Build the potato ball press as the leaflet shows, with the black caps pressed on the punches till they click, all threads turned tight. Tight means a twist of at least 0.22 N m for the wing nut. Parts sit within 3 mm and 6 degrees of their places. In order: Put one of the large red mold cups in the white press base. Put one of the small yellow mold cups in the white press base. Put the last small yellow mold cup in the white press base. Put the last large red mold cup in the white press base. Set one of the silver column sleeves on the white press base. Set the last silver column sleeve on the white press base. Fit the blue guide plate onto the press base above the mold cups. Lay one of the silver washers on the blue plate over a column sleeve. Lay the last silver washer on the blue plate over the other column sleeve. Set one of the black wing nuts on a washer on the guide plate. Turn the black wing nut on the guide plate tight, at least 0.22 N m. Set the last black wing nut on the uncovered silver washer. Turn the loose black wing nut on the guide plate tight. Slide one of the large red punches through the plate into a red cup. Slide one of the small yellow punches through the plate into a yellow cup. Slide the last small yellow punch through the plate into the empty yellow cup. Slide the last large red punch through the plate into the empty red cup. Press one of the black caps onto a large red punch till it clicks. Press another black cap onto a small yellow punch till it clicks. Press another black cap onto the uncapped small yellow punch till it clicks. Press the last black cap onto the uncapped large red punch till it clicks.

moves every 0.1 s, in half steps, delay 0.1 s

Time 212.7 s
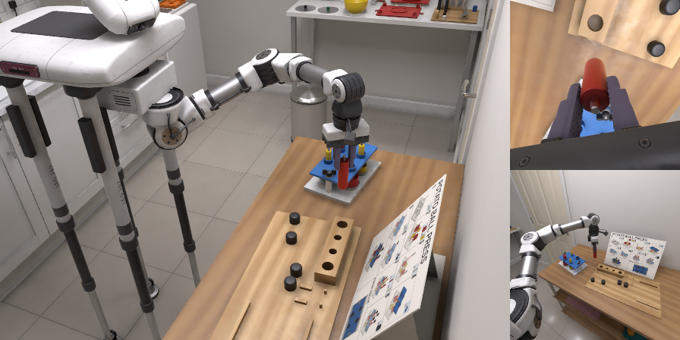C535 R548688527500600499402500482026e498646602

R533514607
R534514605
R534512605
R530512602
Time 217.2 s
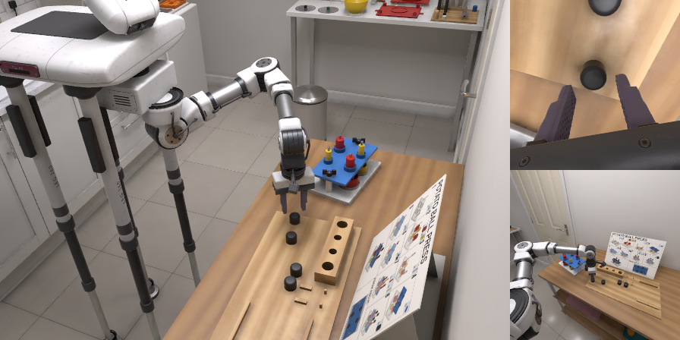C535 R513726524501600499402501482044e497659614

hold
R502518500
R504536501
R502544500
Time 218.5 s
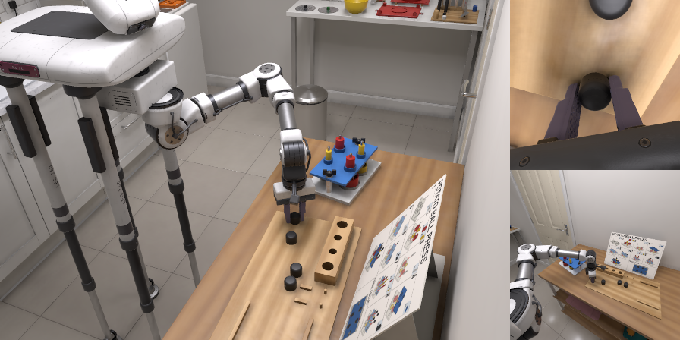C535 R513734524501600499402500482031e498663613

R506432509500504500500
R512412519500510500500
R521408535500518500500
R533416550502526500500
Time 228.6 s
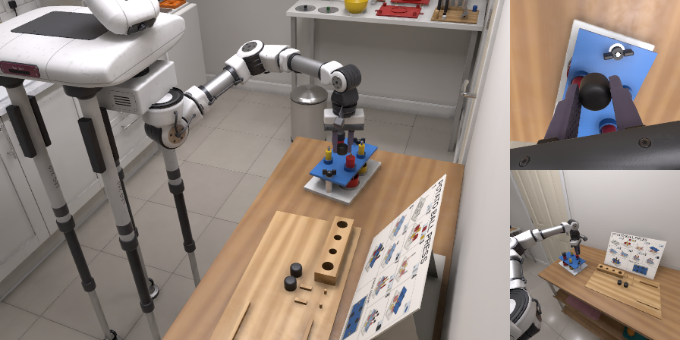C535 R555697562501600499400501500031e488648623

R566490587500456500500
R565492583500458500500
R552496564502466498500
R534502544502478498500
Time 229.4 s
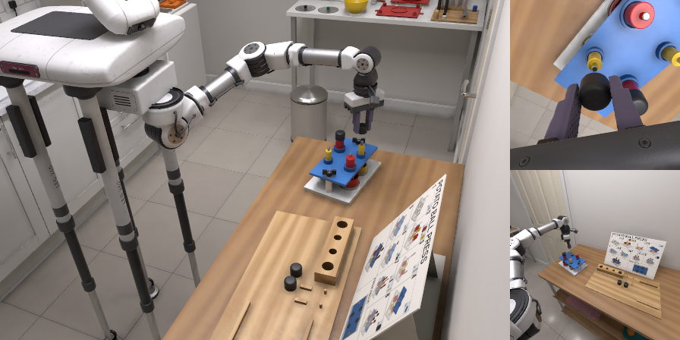C535 R570696582501600499407501464031e489649622

hold
hold
R501514494
R502530490
R502538490
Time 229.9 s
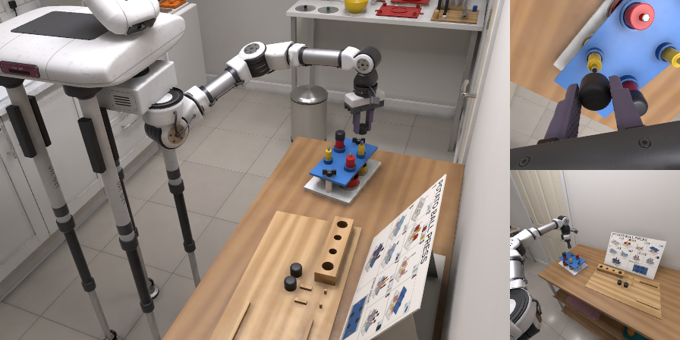C535 R570698581501600499406500465031e490650622

R503536495
R500532498
R500528500
R500524500
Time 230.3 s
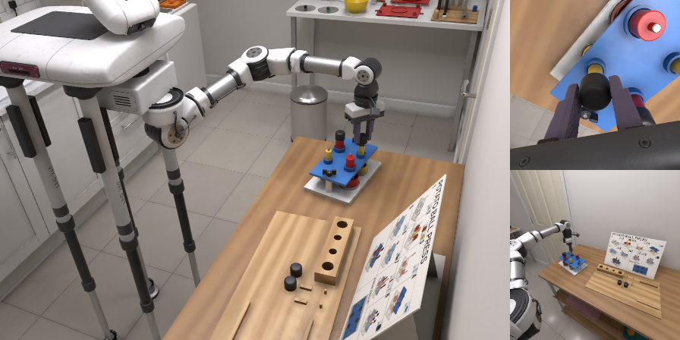C535 R570705580501600500406500465031e490654623

R500522500
R500526502
R500532500
R502532500
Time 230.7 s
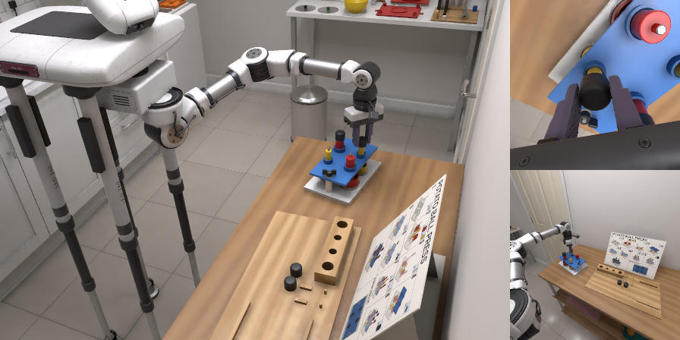C535 R570707580501600500406501465031e490654623

hold
hold
R500516500
R500502500500500502512
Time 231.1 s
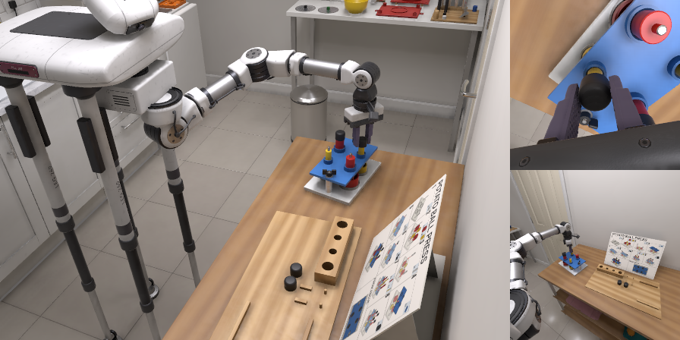C535 R570707580502600499406501465031e490654623

R500498500
hold
hold
R500496500
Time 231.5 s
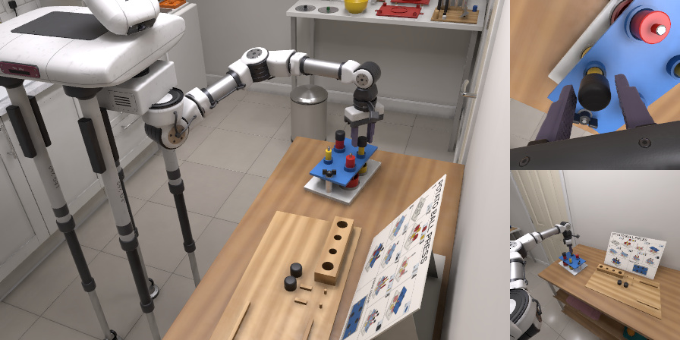C535 R570707580501600499406501465043e490654623

R500480500
R499458496
R487440475
R470436447500500500503
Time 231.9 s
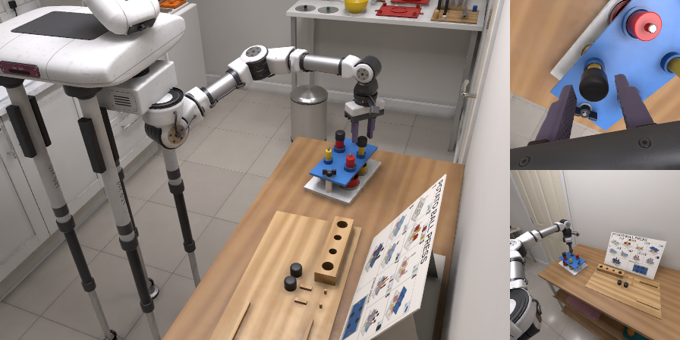C535 R569699578501600499406501465043e490650622

R452460417
R442490394
R437512387
R437524387e521512476
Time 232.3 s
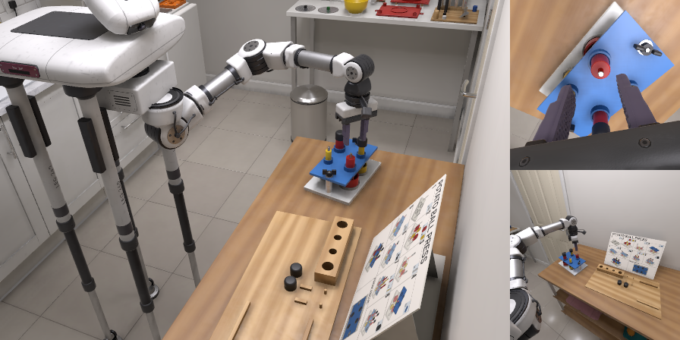C535 R558695557501600499406501465046e490645618

R437532389e528522471
R439538390
R439540390500500500500
R438542392
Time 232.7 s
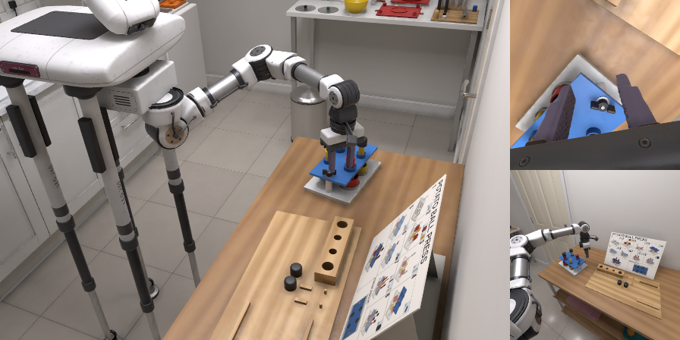C535 R544702533501600500406501465046e496648610

R438542392
R438540392
R439540390
R439542390
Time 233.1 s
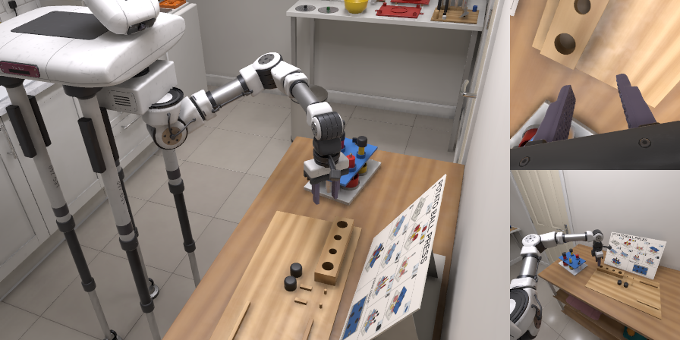C535 R531711509501600500407501464046e502650595

R438542392
R440540392
R440540394
R443538399
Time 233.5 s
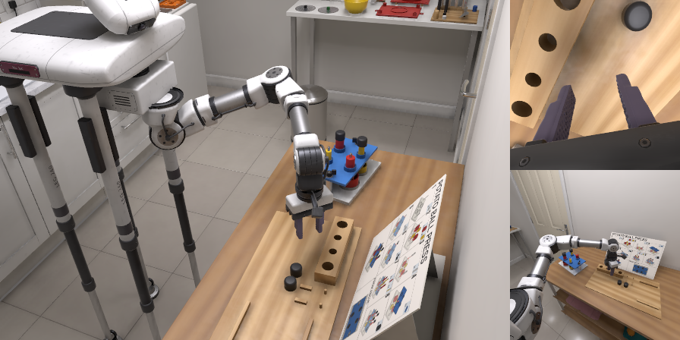C535 R517720485501600500406501465046e506653575

R459532422500500500500
R473524452
R488512479
hold
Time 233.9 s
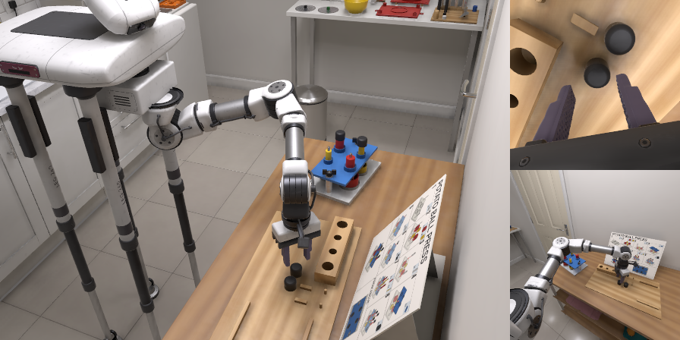C535 R511726473501600500407501464046e507656564

hold
R500496498
R501494496
R501496496
hold
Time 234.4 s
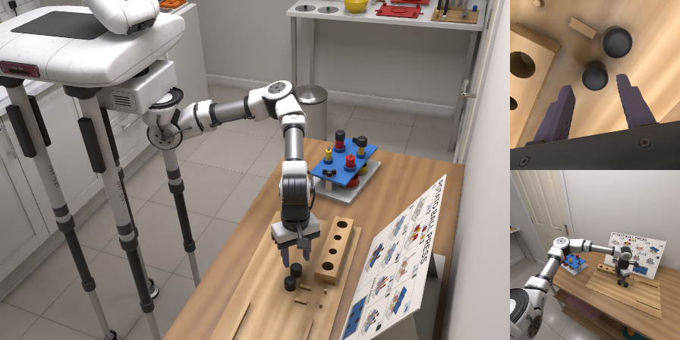C535 R511725473501600500406501465046e507656563

hold
hold
hold
R500498500
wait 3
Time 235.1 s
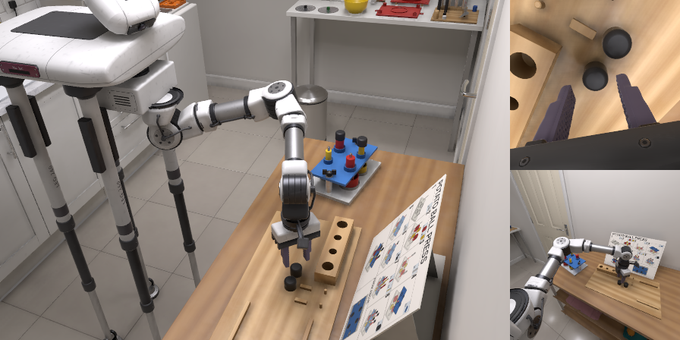C535 R511725473501600500406501465046e507656563

R500500500502500500500
hold
hold
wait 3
R500500498
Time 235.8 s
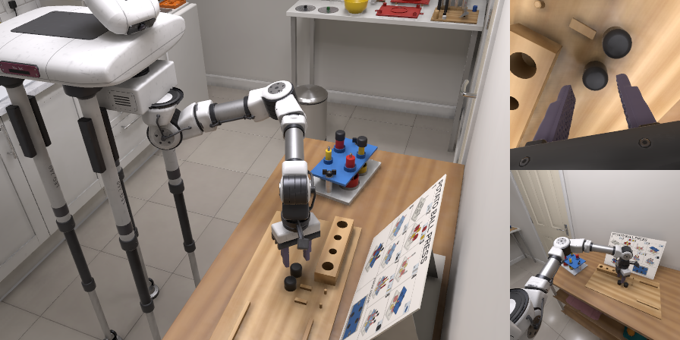C535 R511725473500600501406501465046e507656563

hold
hold
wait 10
R499522504
R499544506
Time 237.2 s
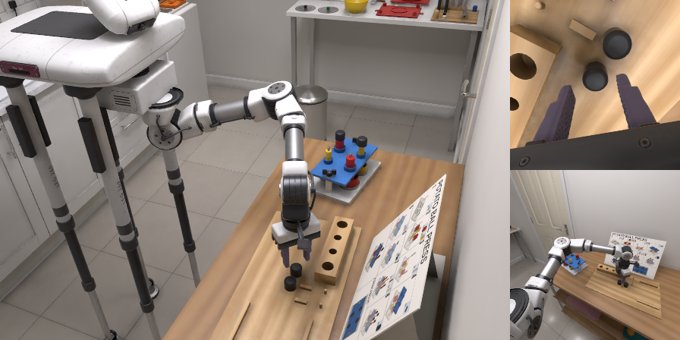C535 R511725473501600501406501465046e507657563

R499552504
R500544502500500500474
R500526500
hold
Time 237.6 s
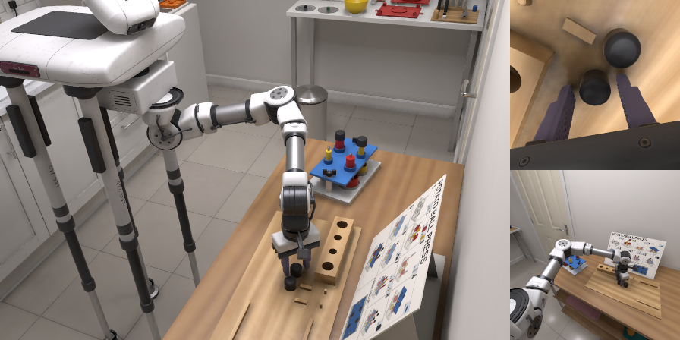C535 R511735473501600501406501465046e508661562

hold
hold
hold
R500498502
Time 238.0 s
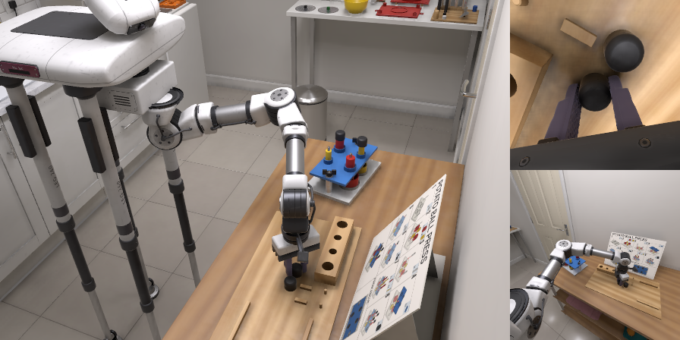C535 R511735473501600501406501465030e508661562

R501484506
R505466517
R515452548500498500500
R526446583500496500500
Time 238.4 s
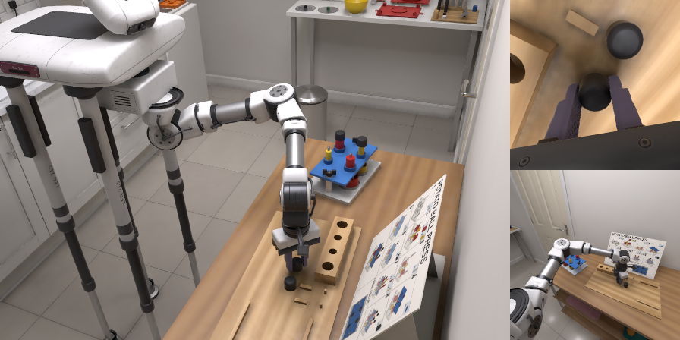C535 R512729478501600501407501464030e507657568

R532450604502494502500
R535458611502494502500
R534462613500496500500
R536462615500496500500
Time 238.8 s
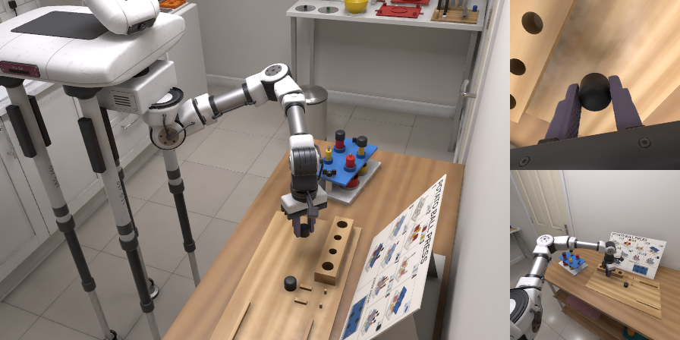C535 R519719502501600500408501461030e504651591

R536464615502494500500
R536464613502494500500
R536462613500494500500
R534462613500494500500
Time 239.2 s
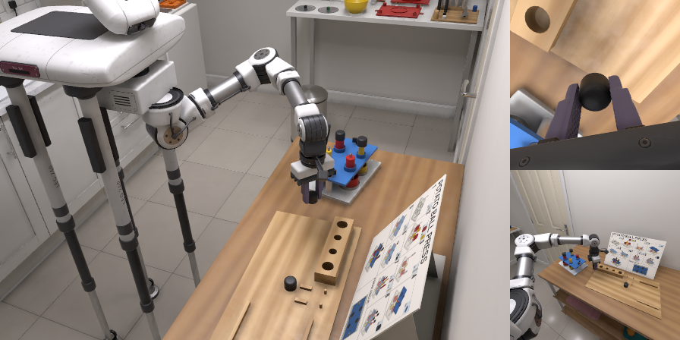C535 R527711527501600500410501457030e495647611

R534464613502494500500
R536464613502494500500
R536464613500494500500
R536462613500494500500
